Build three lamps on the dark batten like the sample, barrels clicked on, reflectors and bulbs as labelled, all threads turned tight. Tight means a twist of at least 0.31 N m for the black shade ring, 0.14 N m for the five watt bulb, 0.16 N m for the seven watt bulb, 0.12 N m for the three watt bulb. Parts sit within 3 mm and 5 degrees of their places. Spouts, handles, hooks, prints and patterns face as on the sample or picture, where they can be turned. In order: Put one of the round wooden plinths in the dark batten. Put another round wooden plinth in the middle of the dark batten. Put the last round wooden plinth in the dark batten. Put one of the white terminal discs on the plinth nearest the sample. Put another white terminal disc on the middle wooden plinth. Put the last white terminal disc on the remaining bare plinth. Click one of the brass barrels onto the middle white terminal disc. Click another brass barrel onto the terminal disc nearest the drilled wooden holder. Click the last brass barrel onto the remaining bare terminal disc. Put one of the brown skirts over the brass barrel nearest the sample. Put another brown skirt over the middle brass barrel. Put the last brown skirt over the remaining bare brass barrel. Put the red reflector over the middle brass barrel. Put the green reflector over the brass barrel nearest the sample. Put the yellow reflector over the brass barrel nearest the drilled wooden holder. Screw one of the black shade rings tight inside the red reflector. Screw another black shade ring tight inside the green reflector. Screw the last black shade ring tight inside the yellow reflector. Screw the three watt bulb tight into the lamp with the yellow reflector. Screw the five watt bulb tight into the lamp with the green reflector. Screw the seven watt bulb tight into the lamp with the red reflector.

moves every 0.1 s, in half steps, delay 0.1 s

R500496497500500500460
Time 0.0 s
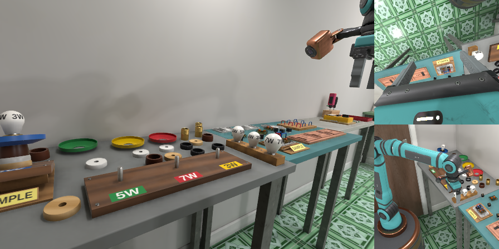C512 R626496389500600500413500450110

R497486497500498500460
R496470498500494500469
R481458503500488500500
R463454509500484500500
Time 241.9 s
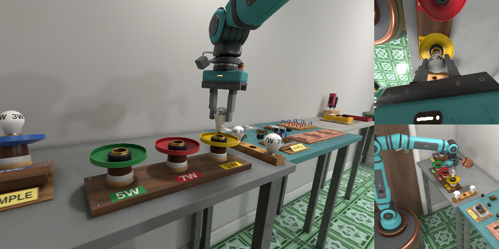C512 R525524380500600500421500561039

R501522499
R501518499500508500500
R501514499500542500500
R500506497500582500500
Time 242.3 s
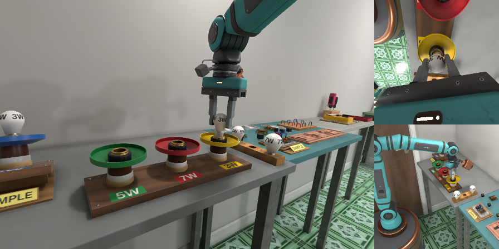C512 R525529380500600500422500563039

R501502499501610501500
R501502499500620500500
R501502499500622500500
R501502499501624499500
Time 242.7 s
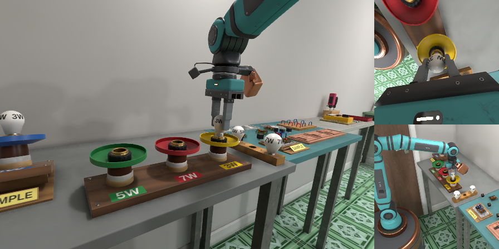C512 R525529380500600500466500594039

R500502497501624499500
R500502497501622499500
R500502497503622500500
R500502497501616499500
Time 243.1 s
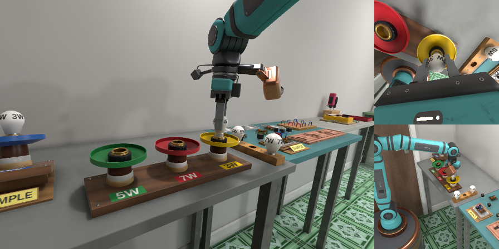C512 R525529380500600500547500588039

R500502497501586499500
R500502497501550499500
R500502497501522499500
R500502497501512499500
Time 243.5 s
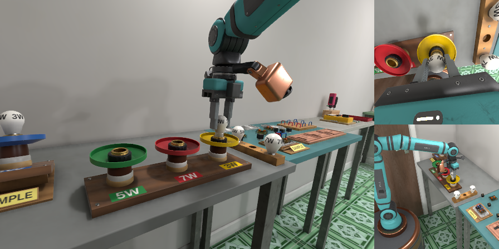C512 R525529380500600500583500556039

R500502497501512499500
R500502497501512499510
R500502497501508499509
hold
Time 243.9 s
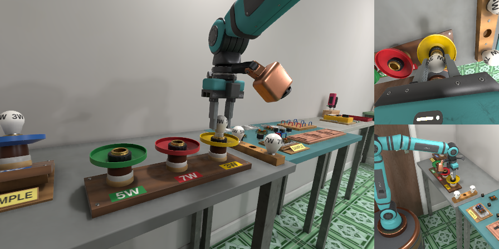C512 R525529380500600500587500550049

R501496499500500500500
hold
hold
hold
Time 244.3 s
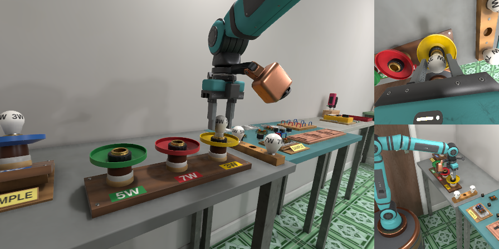C512 R525529380500600500587500550048

R500498497500454500500
R500498497500410500500
R500498497500374500500
R500498500500368500500
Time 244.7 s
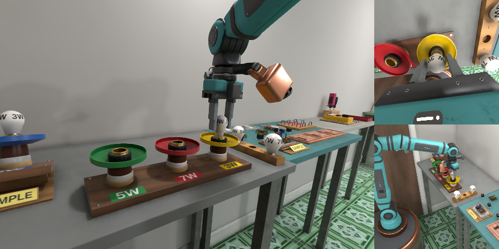C512 R525529380500600500567500575048

R500498500501366499500
R500498500501366499500
R500498497501366499500
R500496497500368500500
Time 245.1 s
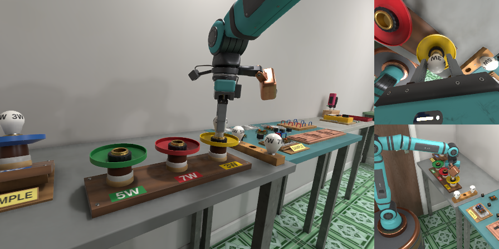C512 R525529380500600500491500600048

R500496497500368500500
R500496497500368500500
R500498497500366500500
R501498499500366500500
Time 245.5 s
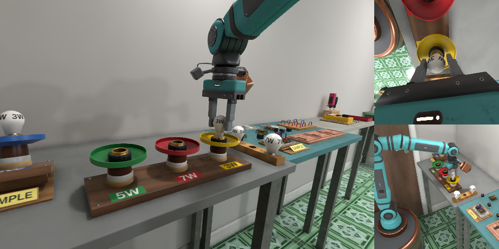C512 R525529380501600500422501562048

R501498499500368500500
R501498499500368500500
R500498497499368501500
R499498499499366501500
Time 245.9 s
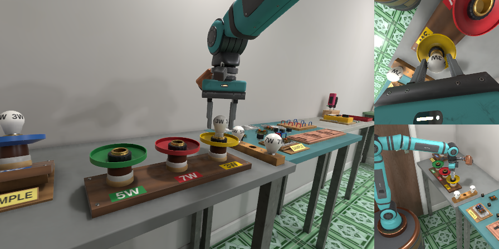C512 R525529380501600500401501486048

R499498499499366501500
R501496499500366500500
R501496499500368500500
R501496499499368501500
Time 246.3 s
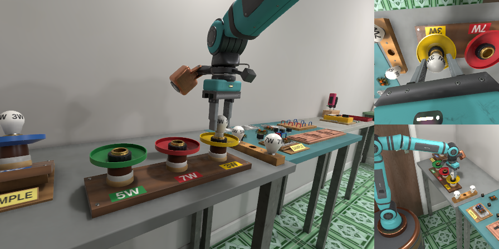C512 R525529380501600500443501418048

R500498497499368501500
R500498497499366501500
R500498497500366500500
R501498499499368499500
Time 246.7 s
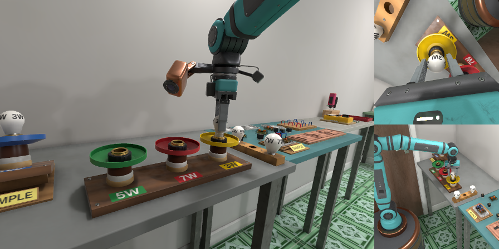C512 R525529380500600501520500402048

R501498499499368499500
R501498499499368499500
R500496497500366500500
R500496497500366500500
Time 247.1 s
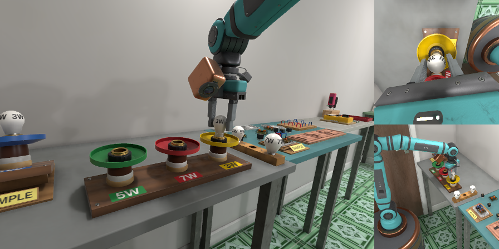C512 R525529380500600500585500447048

R499498499499382499500
R500498500499414499500
R500498500499450499486
R501498499500478500500
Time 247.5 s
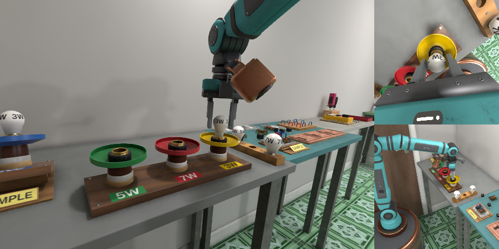C512 R525529380500600500599500511048

R500498497
hold
hold
hold
R500498497500546500500
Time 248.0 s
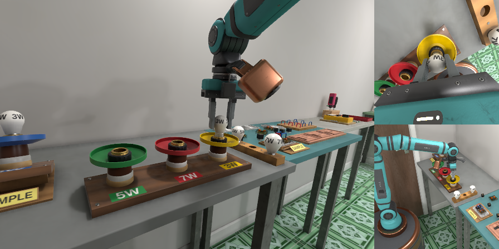C512 R525529380500600500599500517039

R500498497500592500500
R500498497500626500500
R500498497500632500500
R500498497500632500500
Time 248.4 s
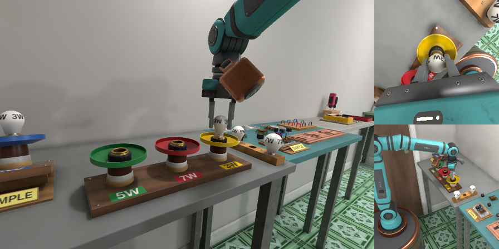C512 R525529380500600500594500465039

R500498497500634500500
R500498497500634500500
R499498499500634500500
R499498499500632500500
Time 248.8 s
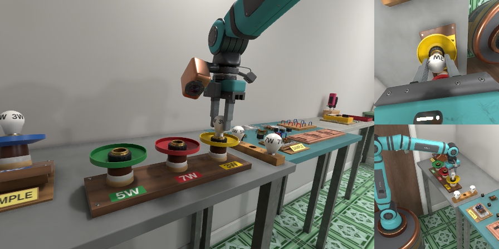C512 R525529380500600500547500412039

R499498499500632500500
R499498499503632500500
R499498499503634500500
R499498499503634500500
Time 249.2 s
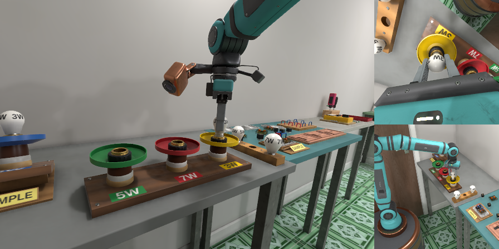C512 R525529380500600500459500409039

R499498499503634500500
R499498499503634500500
R499498499501634499500
R499498499501632499500
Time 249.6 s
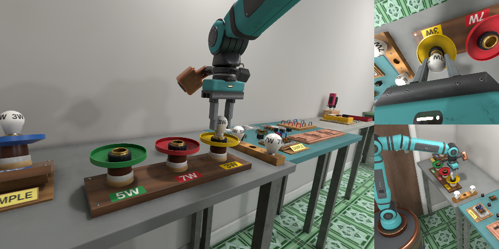C512 R525529380500600500405500468039

R499498499501632499500
R500498497501632499500
R501498499501634499500
R501498499501634499500
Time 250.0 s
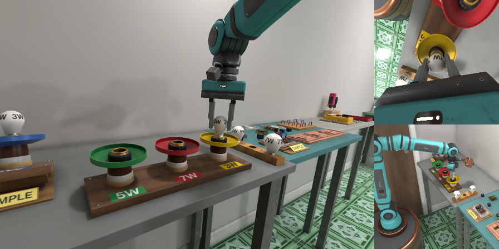C512 R525530380500600500411500546039

R500498497500634500500
R500498497500634500500
R500498497500632500500
R500498497500632500500
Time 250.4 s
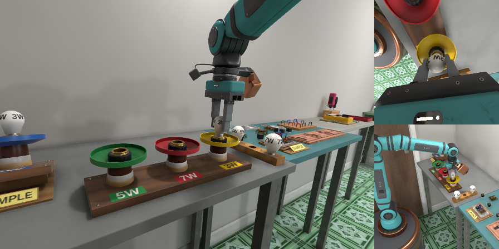C512 R525530380500600500473500596039

R500498497500632500500
R500498497500634500500
R500498497500634500500
R500498497500618500500
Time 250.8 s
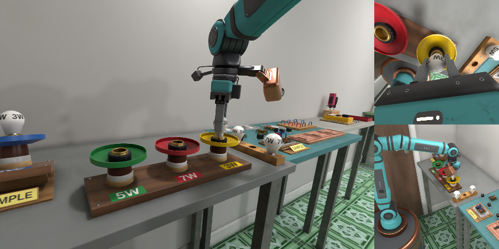C512 R525530380500600500552500586039

R500498497500586500500
R500498497500550500510
R500498497500522500500
hold
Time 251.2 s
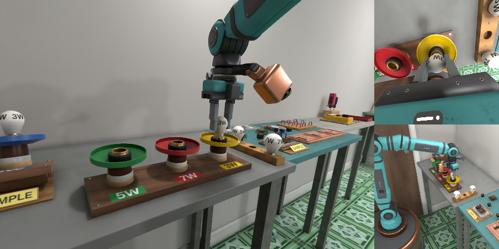C512 R525530380500600500586500550049

hold
R500496500500500500500
hold
hold
hold
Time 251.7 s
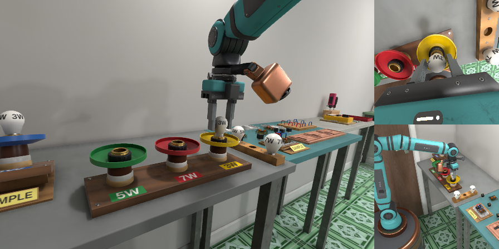C512 R525530380500600500587500549049

R500498497500454500500
R500498497500410500500
R500498497500374500500
R501498499500368500500
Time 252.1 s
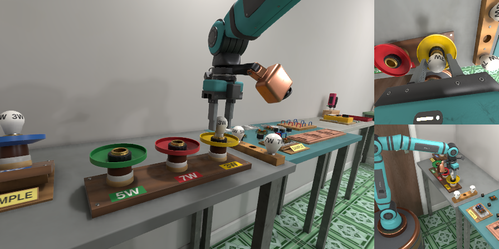C512 R525530380500600500567500574049

R501498499500366500500
R501498499501366499500
R499498499501366499500
R499498499501366499500
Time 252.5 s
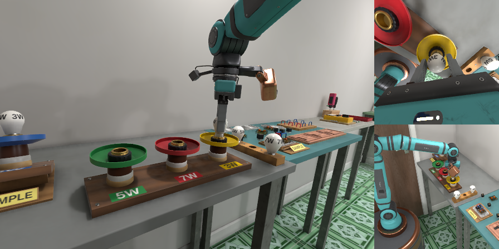C512 R525530380500600500492500600049

R499498499500368500500
R501498499500368500500
R501498499500368500500
R501498499500366500500
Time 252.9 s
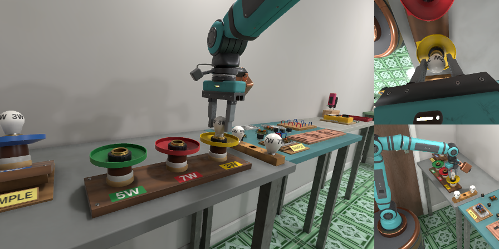C512 R525530380501600500422501563049

R500498497500366500500
R500498497499366501500
R500498497499368501500
R501498499499368501500
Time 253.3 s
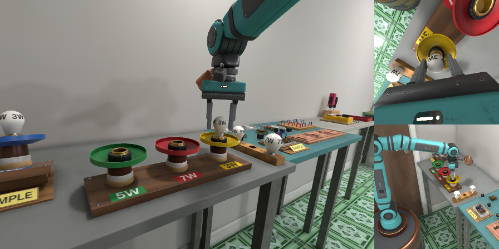C512 R525530380501600500401501486049

R501498499501368501500
R500496497500366500500
R500496497500366500500
R499496499497366500500
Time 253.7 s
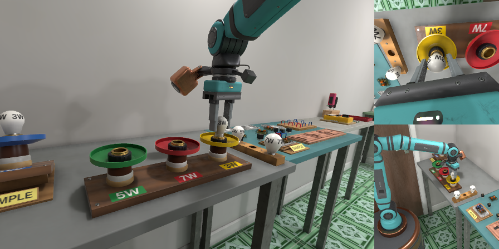C512 R525530380501600501442501418049

R501498499499368501500
R501498499499368501500
R500498497500368500500
R500498497499366499500
